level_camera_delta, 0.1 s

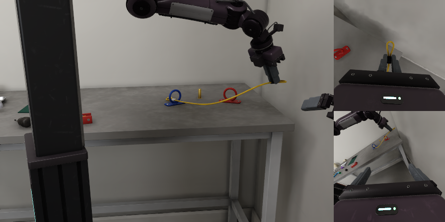R 315 229 653, -9 34 94, 92 40 -5, 110. L 353 281 1200, 40 89 22, 48 0 -88, 12. Base. Camera 421, 0 31 95, 100 1 0

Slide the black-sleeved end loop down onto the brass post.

R500500500500500500500 L517466473501486500488 B500500500
